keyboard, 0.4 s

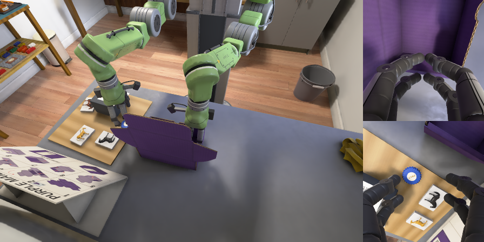R -238 524 425, 0 100 0, 21 0 -98, 69, tips 18 -43 147, 18 42 147, -18 42 146, -18 -43 147. L 24 544 326, -4 99 -13, 21 14 97, 0, tips 18 9 147, 18 -7 147, -18 -11 147, -18 8 147. Base. Camera 645, -3 81 59, 100 4 0

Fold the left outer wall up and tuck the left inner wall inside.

L> f19 w1 e1 thumb 0 -5 -3 index 0 6 -3 middle 0 7 -3 ring 0 -6 -3
